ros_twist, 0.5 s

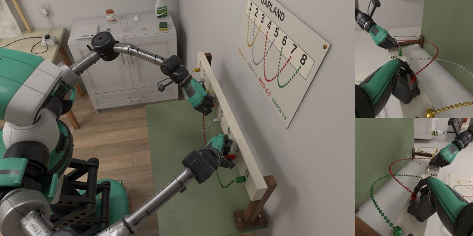R 698 -195 247, 79 -3 -61, -6 99 -12, 4, tips 19 33 107, 20 59 108, 7 45 62, -10 43 55, -22 42 51. L 697 43 246, 78 4 -62, 5 99 12, 4, tips 19 -33 107, 18 -59 108, 7 -46 63, -10 -43 55, -22 -42 51. Base. Camera 474 -562 869, 10 67 -73, 99 -17 -2

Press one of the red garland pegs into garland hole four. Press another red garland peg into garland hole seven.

right_twist: {linear: {x: 0.018, y: -0.002, z: -0.001}, angular: {x: 0.00, y: 0.00, z: 0.00}}
right_gripper: {position: 0.000}
right_thumb: {thumb_x: 0.000, thumb_y: 0.000, thumb_z: 0.000}
right_index: {index_x: 0.000, index_y: 0.000, index_z: 0.000}
right_middle: {middle_x: 0.000, middle_y: 0.000, middle_z: 0.000}
right_ring: {ring_x: 0.000, ring_y: 0.000, ring_z: 0.000}
right_little: {little_x: 0.000, little_y: 0.000, little_z: 0.000}
left_twist: {linear: {x: 0.017, y: 0.002, z: 0.000}, angular: {x: 0.00, y: 0.00, z: 0.00}}
left_gripper: {position: 0.000}
left_thumb: {thumb_x: 0.000, thumb_y: 0.000, thumb_z: 0.000}
left_index: {index_x: 0.000, index_y: 0.000, index_z: 0.000}
left_middle: {middle_x: 0.000, middle_y: 0.000, middle_z: 0.000}
left_ring: {ring_x: 0.000, ring_y: 0.000, ring_z: 0.000}
left_little: {little_x: 0.000, little_y: 0.000, little_z: 0.000}
cmd_vel: {linear: {x: -0.001, y: 0.000}, angular: {z: 0.000}}
